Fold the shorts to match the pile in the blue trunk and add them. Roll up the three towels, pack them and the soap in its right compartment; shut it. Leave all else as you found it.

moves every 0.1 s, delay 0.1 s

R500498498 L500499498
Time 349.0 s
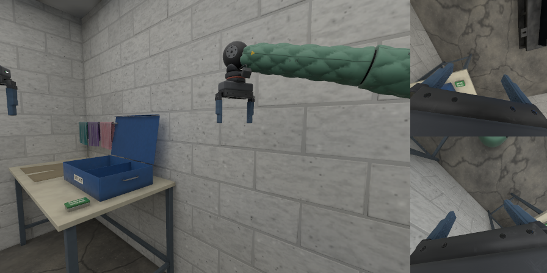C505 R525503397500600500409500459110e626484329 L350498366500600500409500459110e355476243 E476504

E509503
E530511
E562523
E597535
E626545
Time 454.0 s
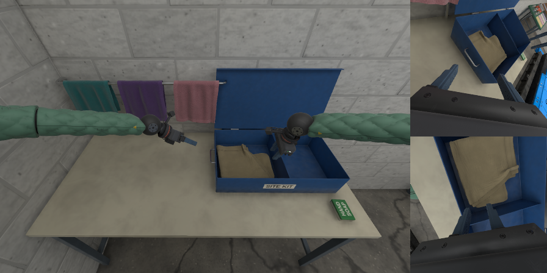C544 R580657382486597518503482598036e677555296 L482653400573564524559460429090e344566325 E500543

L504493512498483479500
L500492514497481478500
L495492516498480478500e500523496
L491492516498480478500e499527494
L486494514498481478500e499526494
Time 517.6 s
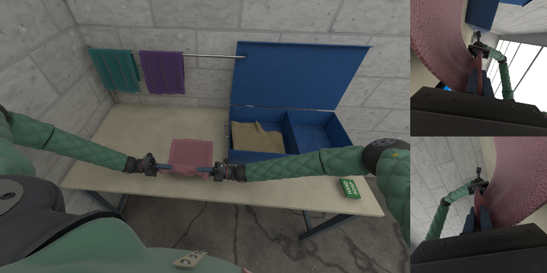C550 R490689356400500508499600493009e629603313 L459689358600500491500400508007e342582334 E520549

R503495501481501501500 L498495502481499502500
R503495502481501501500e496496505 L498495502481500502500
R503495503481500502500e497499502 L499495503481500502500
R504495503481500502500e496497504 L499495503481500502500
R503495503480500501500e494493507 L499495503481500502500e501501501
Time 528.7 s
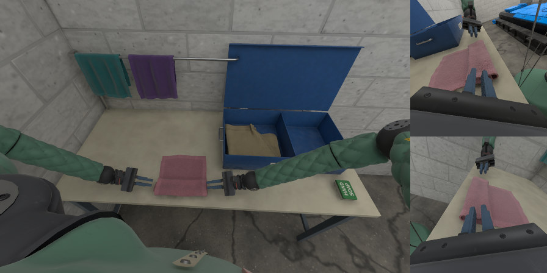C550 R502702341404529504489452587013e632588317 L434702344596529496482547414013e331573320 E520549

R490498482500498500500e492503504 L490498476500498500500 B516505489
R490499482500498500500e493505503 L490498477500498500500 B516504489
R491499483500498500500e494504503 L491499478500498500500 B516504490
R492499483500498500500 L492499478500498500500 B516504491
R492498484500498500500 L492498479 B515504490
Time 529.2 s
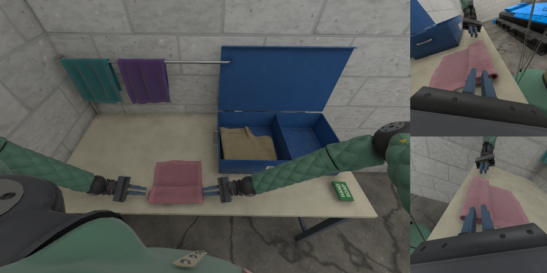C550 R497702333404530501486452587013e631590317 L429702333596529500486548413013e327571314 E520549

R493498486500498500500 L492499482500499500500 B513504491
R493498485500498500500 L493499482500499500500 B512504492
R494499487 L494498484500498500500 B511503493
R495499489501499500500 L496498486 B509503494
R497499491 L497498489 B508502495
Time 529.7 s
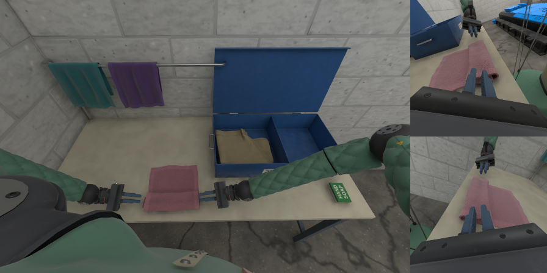C550 R493702326405530498483452586013e631592317 L425702324596529503488548413013e325569309 E520549

R498499493500499500500 L498499492 B506502496
R499499496 L499499495
L499499497
R500498498
hold
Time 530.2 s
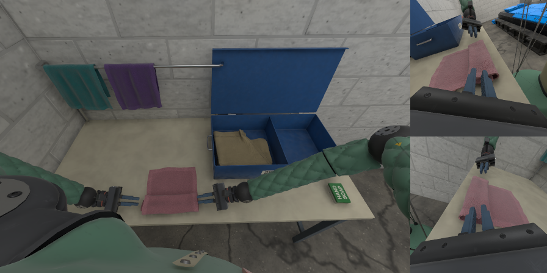C550 R492702324405530497482452586013e630593317 L424702322596529503488548413013e324569309 E520549

hold
hold
hold
R496499499496501499520 L504499499496499501520
R492499498492503498539 L508499499492497502539e501504500
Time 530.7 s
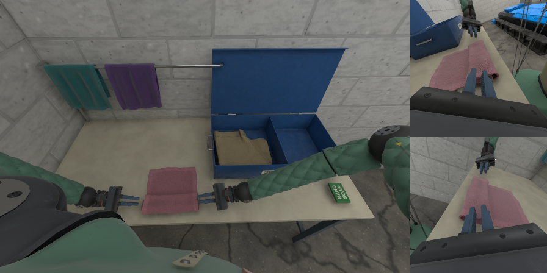C550 R492702325405530497482453586013e630593317 L424702322596529503488547413013e324569310 E520549

R490500498490504498500 L511499499490496502500e500504499
R491500497490504497540 L510500498490496502540e501506500
R490500497490504497524 L511500499490497502535
R490500498490504498525 L511500499490497503537
R491501498490503498500 L511499500491496503500
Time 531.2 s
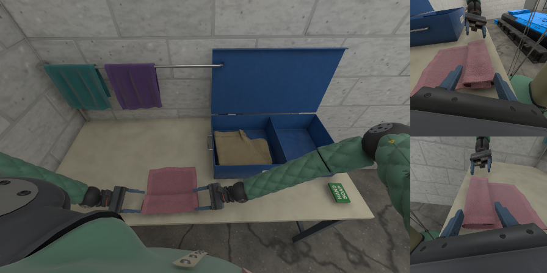C550 R487702324406534498487470594081e627593320 L429702322594533503492530405081e324570309 E520549

R491500498491503497520 L510499499491496502519
R490500498491504497500 L511501499490496502500
R489503497491504498500 L511503499490497502500e507506512
R489505498491503498500 L512504499491497502500e511506519
R489507498492503498500 L512507499493497501500e513505524
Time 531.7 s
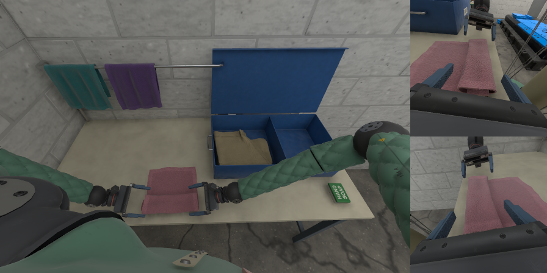C550 R481703324407537497492486599110e623594322 L434703322593537503498513401110e325571311 E520549

R490508499494503499500 L512509499494497501500e514509523
R491510498495502499500 L510510499495498501500
R493509498497501499500 L508509499496499501500
R494508498498501499500 L506508499498499501500
R497508498 L504508498
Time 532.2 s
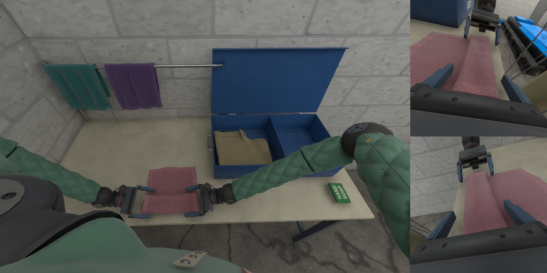C550 R476708323408539497495496600110e616597324 L439708322592539502501503400110e330575319 E520549

R498507499 L503507498e506511505
R499507499 L503507499e504510503
R499507498 L502507498e504509503
Le504507503
L501500500500500500500
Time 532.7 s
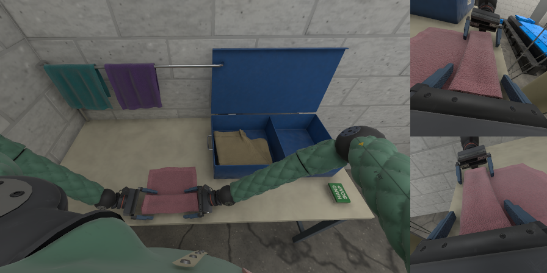C550 R475713323408539497495497600110e614601324 L440713322592539503502503400110e332579321 E520549

R501499499
R501499499500500500497 L501499499500500500497
hold
hold
R500499499500500500497 L500499499500500500497
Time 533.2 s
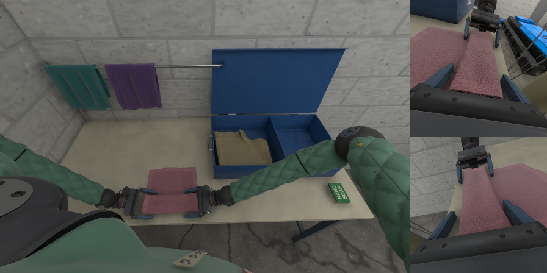C550 R475713324408539497495497600107e614601324 L440713322592539502501503400107e332580321 E520549

hold
R500499498500500500497 L500499498500500500497
hold
R500499498500500500497 L501499499500500501497
L501499499
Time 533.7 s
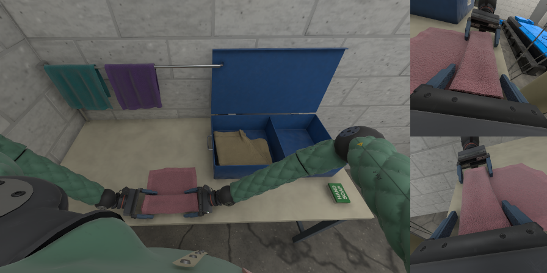C550 R475713324408539497495497600098e613601324 L440713322592539503501503400098e332580321 E520549

R500499499500500500497 L501499499500500500497
hold
R500499498500500500497 L501499499500500500497
hold
R500499498500500500497 L501499498500500500497
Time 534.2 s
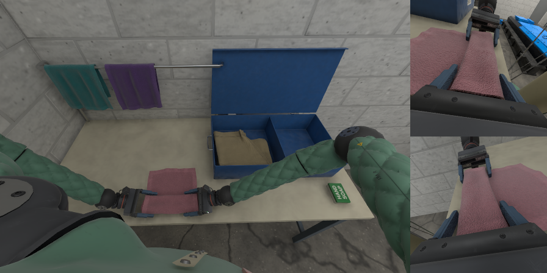C550 R475713323408539497495497600093e613601324 L440713322592539502501503400092e332580321 E520549

hold
R501499499500500500497 L500499498500500500497
L500499499
R501499499500500500497 L500499499500500501497
L501499499
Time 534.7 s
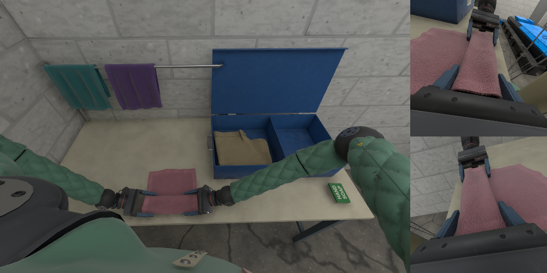C550 R475713324408539497495496600084e613601324 L440713322592539503501503400083e332580321 E520549

R500499498500500500497 L501499499500500500497
hold
R500499498499500500497 L501499498500500500497
hold
R500499499500500500497 L500499499500500500497
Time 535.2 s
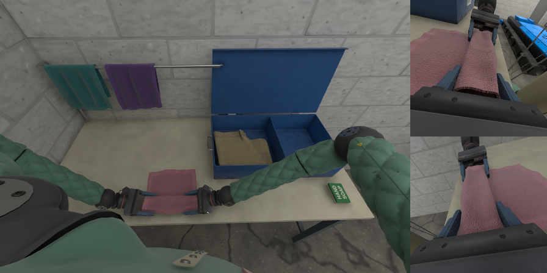C550 R475713324408539497495497600078e613601324 L440713322592539503501504400078e332580321 E520549

L500499499
R501499498500500499497 L501499499500500500497
hold
R500499498500500500497 L501499499500500501497
R500499499
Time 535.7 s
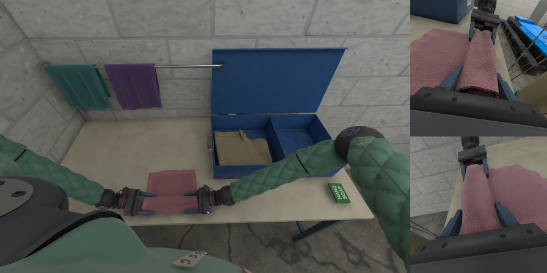C550 R475713324408539497495497600069e613601324 L440713322592539503501504400069e332580321 E520549

R500499499500500500497 L500499498499500500497
hold
R501499498500500500497 L500499499500500500497
hold
R500499498499500500497 L501499499500499501497
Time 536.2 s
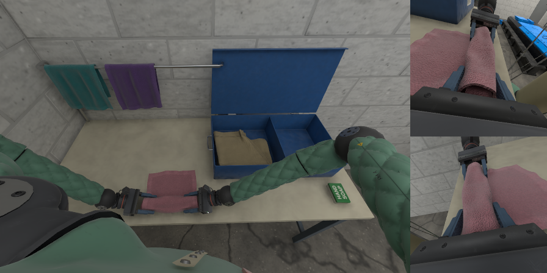C550 R475713324408539497495496600064e613601324 L440713322592539503501503400063e332580321 E520549

R500499499
R500499499500500500497 L500499498500500500497
hold
R501499498500500500497 L501500499500500500497
hold
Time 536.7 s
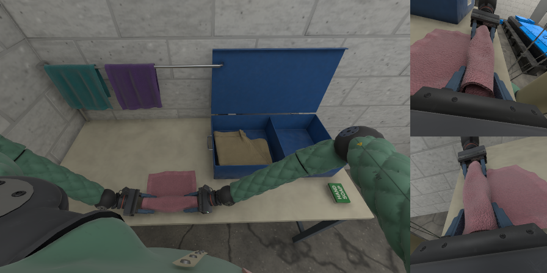C550 R475713324408539497495497600055e613601324 L440713322592539503502503400055e332580321 E520549

R500499498500500500497 L501499499500500500497
R500499499
R500499499500500500497 L500499498500500501497
hold
R501499498500500499497 L501499499500500500497
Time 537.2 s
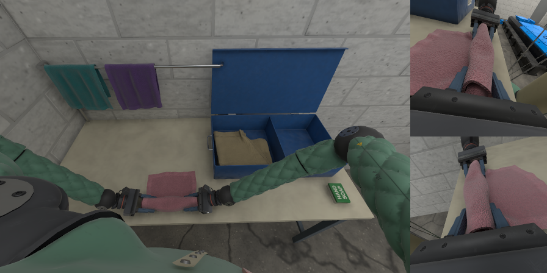C550 R475713324408538497495497600049e613601324 L440713322592539503502504400049e332580320 E520549

L501500499
R501499499500501500497 L501500499500500500497
hold
R501500498500500500497 L501499498499500501497
hold
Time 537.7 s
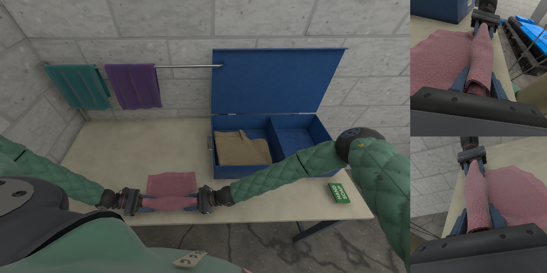C550 R475713324408539498496497600041e614602323 L440713322592539503502504400041e332580321 E520549

R500499499500500500497 L500499499500500500497
hold
R501499498500500500497 L500500499500500500497
hold
R501500499500500499497 L501499498500500501497
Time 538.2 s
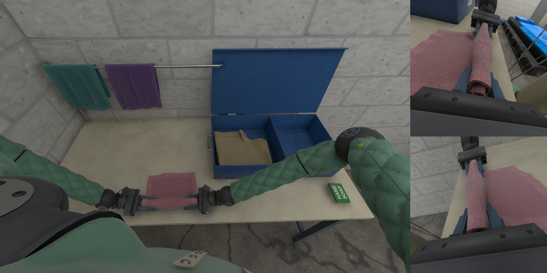C550 R475713323408538497496496600035e614602323 L440713322592539503502503400035e332580321 E520549

hold
R500499499500500500497 L500500499500500500497
L500500499
R501500499500500500497 L500499499500500500497
R501498499 L500498499
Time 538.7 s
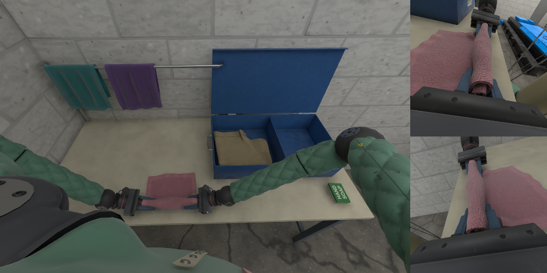C550 R475713324408539497496496600029e614601323 L440713322592538503502504400028e332580321 E520549

R501490498501499500497 L500490498501501501497
R500481498503499501500 L500481498503502500500
R500475497505498501497 L501475497505502499497
R501474495505498501500 L501474495505502499500
R500472494505498502497 L500473494505502499500
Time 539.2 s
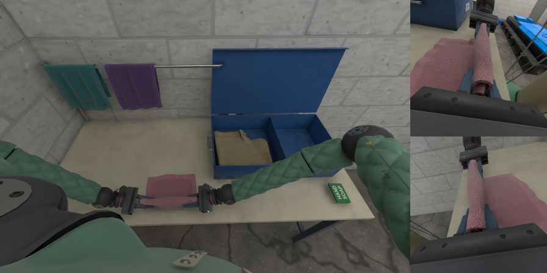C550 R475706323408538497493492599025e617599322 L440706321592538503500508400025e329575317 E520549

R499473492505498502500 L499473493505502499497
R498472491505498502500 L499473491505502499500
R499472490505498501497 L498472490505502498500
R499472489505498502500 L498472489505502498500
R499472488505498502500 L498472488505502499500
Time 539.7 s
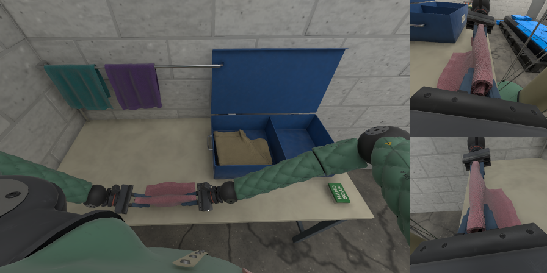C550 R474692319407536497490483598022e625596319 L440692318593536503496517401024e323567307 E520549

R498474487505498502500 L498474487505502499500
R499475486505498501500 L498475486505502499500
R499477485505498501500 L498477485505502499500
R499479484505499501500e504500497 L498480484505502499500e495486488
R499482482504499501500e512514485 L499482482504501500500
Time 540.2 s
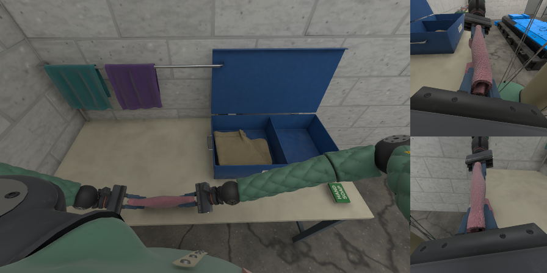C550 R473680313406535497488475596022e634598313 L439680312594535503494525403024e317558296 E520549

R499484482504499501500 L498482479504502500500
R499484480504498501500 L499482479505502500500
R499485480504498500500 L499485482504502499500
R499490488 L498490488503501499500
L499496495
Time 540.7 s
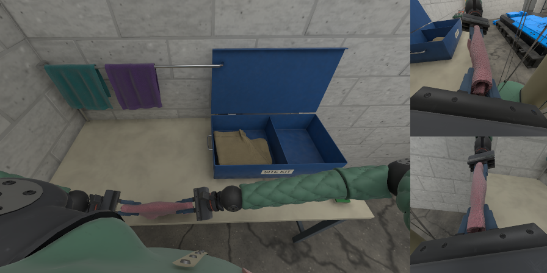C549 R473672305406535497485469594022e642609301 L438672304594534503491532406024e315551290 E520549

R500498499501500501500
hold
hold
hold
hold
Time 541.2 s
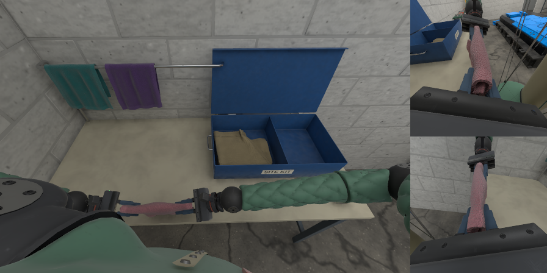C550 R472672305406534497486468594022e643611299 L438672303594534503491532406024e315550289 E520549

hold
hold
hold
hold
hold
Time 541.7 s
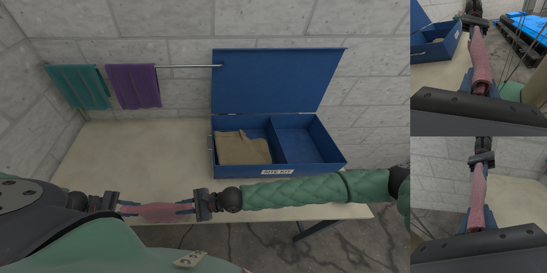C549 R472672305406534497486468594022e643612299 L438672304594534503491532406024e315550289 E520549

hold
hold
hold
hold
hold
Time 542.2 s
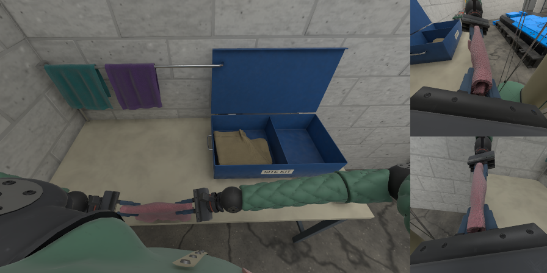C550 R472672305406534497486468594022e643611299 L438672303594534503491532406024e315550289 E520549

hold
hold
hold
hold
hold
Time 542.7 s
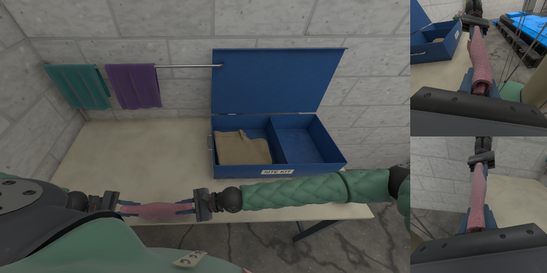C550 R472672305406534497486468594022e643611299 L438672303594534503491532406024e315550289 E520549

hold
hold
hold
hold
hold
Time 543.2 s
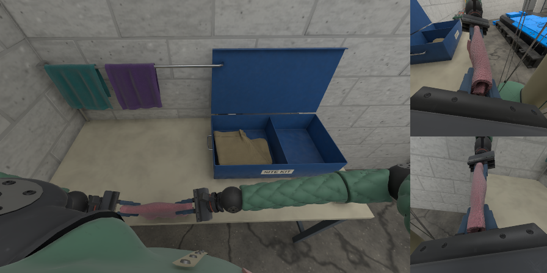C550 R472672305406534497486468594022e643611299 L438672303594534503491532406024e315550289 E520549

hold
hold
hold
hold
hold
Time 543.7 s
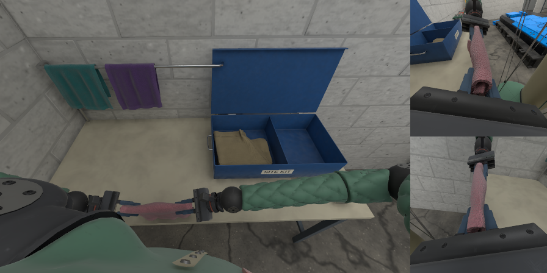C550 R472672305406534497486468594022e643611299 L438672303594534503491532406024e315550289 E520549

hold
hold
hold
hold
hold
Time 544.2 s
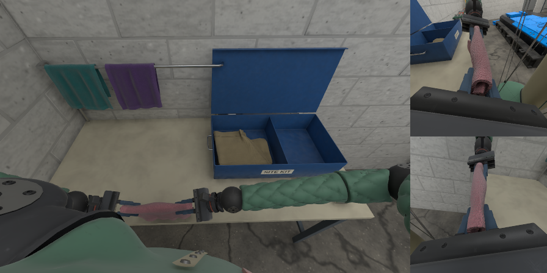C550 R472672305406534497486468594022e643611299 L438672303594534503491532406024e315550289 E520549

hold
hold
hold
hold
hold
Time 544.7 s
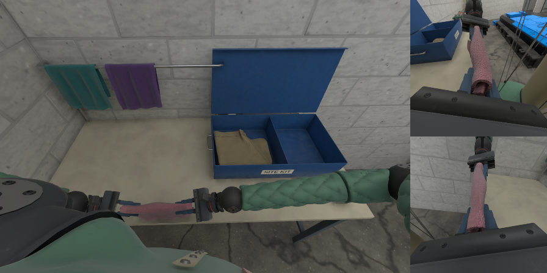C550 R472672305406534497486468594022e643611299 L438672303594534503491532406024e315550289 E520549

hold
hold
hold
hold
hold
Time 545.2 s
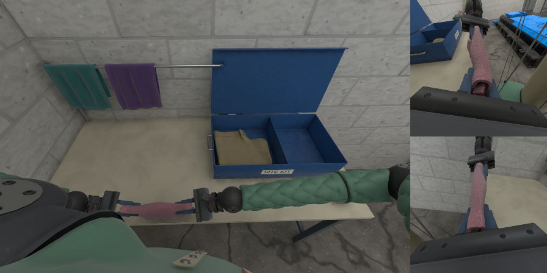C550 R472672305406534497486468594022e643611299 L438672303594534503491532406024e315550289 E520549

hold
hold
hold
hold
hold
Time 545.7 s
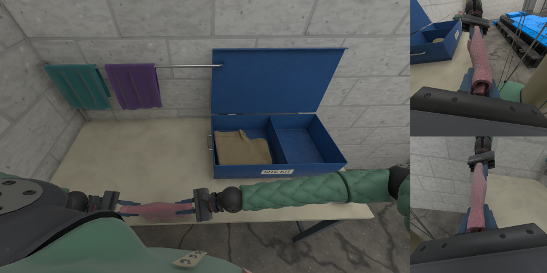C550 R472672305406534497486468594022e643611299 L438672303594534503491532406024e315550289 E520549

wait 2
R500503501 L499504502
R499508505 L498508506
R498511508 L498511508
R498513509 L498512509
R500515513 L498515513500500501500
R500519518500500499500 L499518518
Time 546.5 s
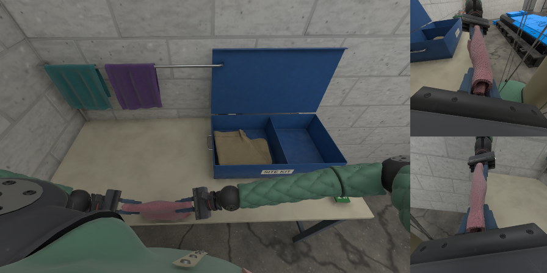C550 R471676308406534497486468594022e639608304 L437677307594534503491532406024e316553293 E520549

R500521521e472473534 L499521521
R500522521e471477531 L500522521500500501500
R501522521e471480528 L500522522
R501521521500500499500e471483525 L500521521
R500521521 L500522522501500501500
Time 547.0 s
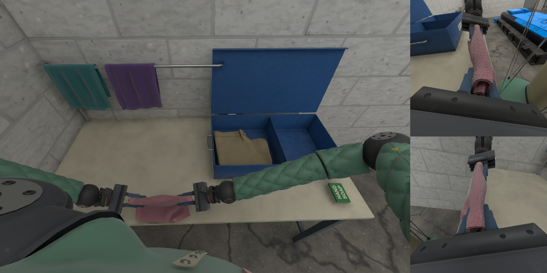C550 R471688319406535497485468594022e627598317 L436688317594535503491531406024e319562300 E520549

R500521521501500499500 L499522521
R500522521501500499500 L499521521500500501500
R500522521 L500521521500500501500
R500521521500500499500 L500521522
R500521521500500498500 L500521521501500501500
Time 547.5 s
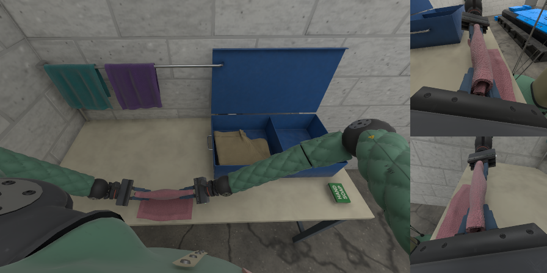C550 R471700330407536497485468594022e615595325 L436700329593536503490531406024e324570309 E520549

R500516516 L499516515500500502500
R501512510 L500511510
R501508506501500499500 L500508506
R501507505501500498500 L501507505501500501500
R501505503 L500505503
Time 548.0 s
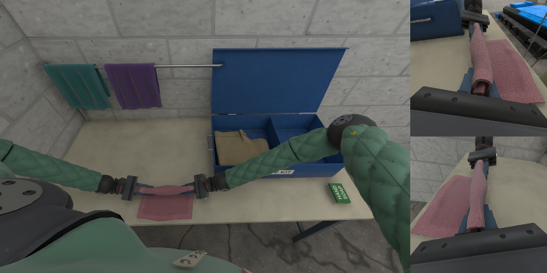C550 R471708338407538497484469594022e607594329 L436708337592538502490531406024e328576314 E520549

hold
L500499499500500501500
hold
hold
R500498499 L500498499
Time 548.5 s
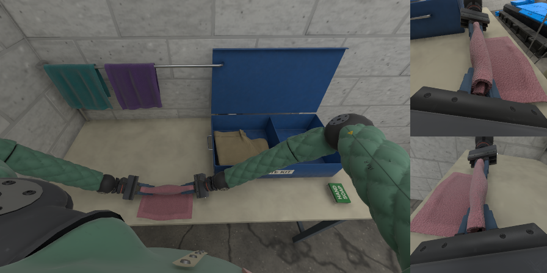C550 R471710339408539497484469593022e605594330 L436710338592539502489531406024e329577315 E520549

R500498500500500500515 L500498500500500500513
R501497500 L500498501
R501497500500500500533 L500497501500500500531
R501495500 L499495500501500500500
R502493499501500500500 L498493499
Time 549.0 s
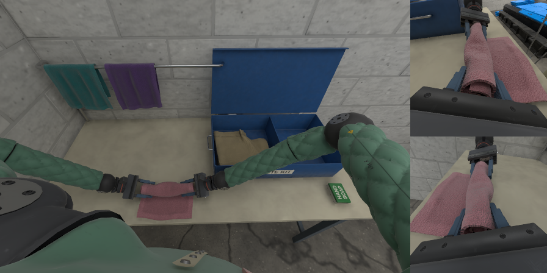C550 R471709340408539497484469594055e605594330 L436709339592539502489531406055e329577315 E520549

R504489499502500500500 L496489498502500500500
R505486498502499500500 L494485498502501500500
R506482497503499501500 L492482497502501500500
R507480497503499501500 L491480496503501500500
R507481495502499500500 L491481494
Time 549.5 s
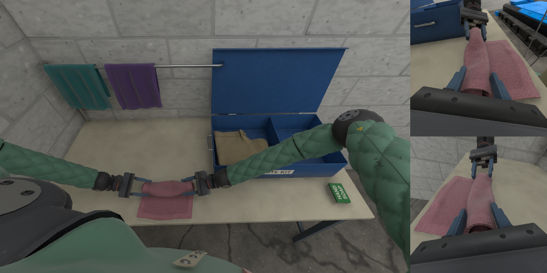C550 R473703340408539498483465592055e609590329 L432703338592539503488534407055e326572311 E520549

R504483492501499500497 L493483492501501500497e496488495
R502488486499500500500 L497488487499500500500e498492498
R501492482497501500500 L501492483498499500497
R498496477495502500497 L504496477496498500500
R497497474495502500500 L505497474494498500497
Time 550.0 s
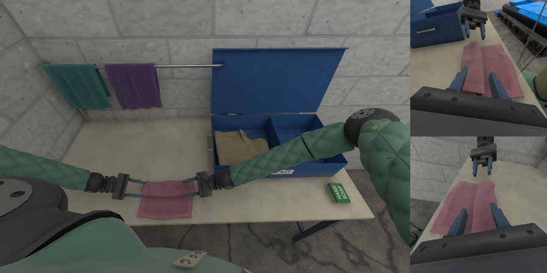C550 R474697334408539497483467593049e615587328 L430697333592539503489534407049e323566306 E520549

R496500474494503500497 L506500474493497499500
R497502476493503500500 L506502476493497499497
R496505477492503500497 L506505478492497500500
R496507481492504500500 L506507482492497500500
R496510482490504500497 L505510483491496500500
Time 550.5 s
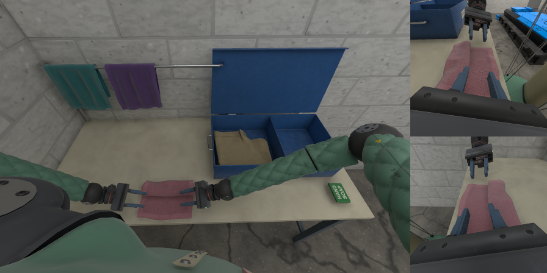C550 R472699323408539497488479597043e620597322 L433699322592539503494521402043e322567306 E520549

R498511485490504500500 L505511485490495500500
R497512485490504500500 L505512485489495500500e509512515
R497512485491504500500 L505512486490496499497e511513518
R498507489494503500500 L503507491e507508512
L501502495e504503507
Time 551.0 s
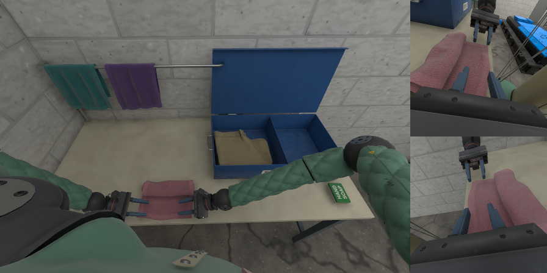C550 R470705315408539497495496600040e620605318 L435705315592539503502504400040e325572311 E520549

L500499498500500501500
R500498499500500500500
hold
hold
hold
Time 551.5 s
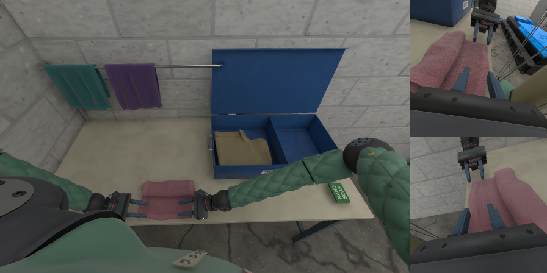C550 R470705315408539497496497600040e620607318 L435705314592539503502503400040e326572312 E520549

R500503498 L502502499
R499507498 L503507499
R499509498499500500500 L503509499499500500500
R498509498 L502509500
R498508498 L502509500
R498509498 L502509500500499500500
